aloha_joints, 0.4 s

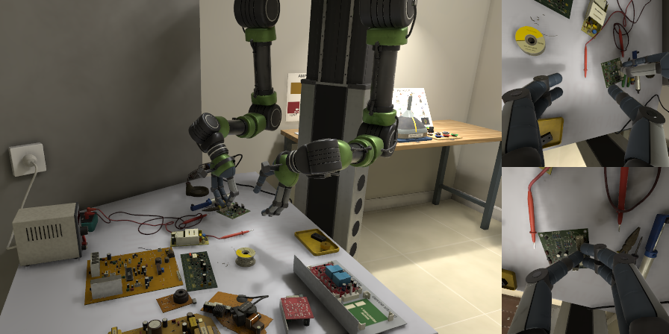R joints -5 -17 115 43 -91 106, 348 -110 64, -5 6 -100, -10 -99 -6, 0, tips 0 -11 143, 12 2 144, -12 2 145. L joints 2 -13 113 69 -105 74, 378 60 129, 14 -51 -85, -42 -81 42, 67, tips 0 43 146, 12 -42 147, -12 -41 147. Torso joints 649. Base. Camera 1146 644 543, -73 -60 -31, -64 77 2
[0.036, -0.227, 1.971, 1.212, -1.830, 1.292, 0.53, 0.000, 0.043, 0.146, 0.012, -0.042, 0.147, -0.012, -0.041, 0.147, -0.095, -0.290, 2.007, 0.751, -1.586, 1.852, 0.00, 0.000, -0.011, 0.143, 0.012, 0.002, 0.144, -0.012, 0.002, 0.145, 0.649, 0.000, 0.000, 0.000]

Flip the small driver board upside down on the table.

[0.149, -0.288, 1.898, 1.442, -1.808, 1.117, 0.54, 0.000, 0.043, 0.146, 0.012, -0.042, 0.147, -0.012, -0.041, 0.147, 0.076, -0.165, 1.848, 1.044, -1.742, 1.968, 0.00, 0.000, 0.000, 0.138, 0.012, -0.007, 0.140, -0.012, -0.007, 0.140, 0.649, 0.000, 0.000, 0.000]
